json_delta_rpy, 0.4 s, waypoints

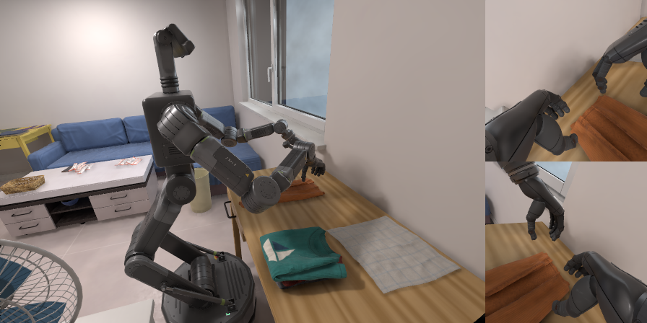R 550 -76 876, 1 23 -97, 89 44 11, 62, tips 15 9 125, 21 86 126, 4 85 126, -13 85 121, -28 92 108. L 593 60 886, -2 -21 -98, -92 38 -6, 43, tips 15 -18 124, 21 -76 126, 4 -76 125, -13 -77 122, -28 -79 110. Base. Camera 61 -916 1362, 19 90 -39, 97 -23 -7

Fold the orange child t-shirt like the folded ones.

{"right": {"position": {"x": 29.8, "y": 2.7, "z": -12.6}, "rotation": {"roll": -0.3, "pitch": 3.8, "yaw": -6.4}, "grip": 0.40, "thumb": {"thumb_x": 0.5, "thumb_y": 12.6, "thumb_z": -1.0}, "index": {"index_x": 0.0, "index_y": -10.6, "index_z": -0.6}, "middle": {"middle_x": 0.0, "middle_y": -9.0, "middle_z": -0.5}, "ring": {"ring_x": 0.0, "ring_y": -7.7, "ring_z": 0.0}, "little": {"little_x": 0.0, "little_y": -11.2, "little_z": 0.8}}, "left": {"position": {"x": 18.0, "y": -3.1, "z": -16.7}, "rotation": {"roll": -0.5, "pitch": 2.4, "yaw": 2.3}, "thumb": {"thumb_x": 0.1, "thumb_y": -0.2, "thumb_z": 0.0}, "index": {"index_x": 0.0, "index_y": 0.4, "index_z": 0.0}, "middle": {"middle_x": 0.0, "middle_y": 0.4, "middle_z": 0.0}, "ring": {"ring_x": 0.0, "ring_y": -0.1, "ring_z": 0.0}, "little": {"little_x": 0.1, "little_y": 0.3, "little_z": 0.0}}, "base": {"forward": 0.1, "left": 0.0, "turn_left": 0.0}}
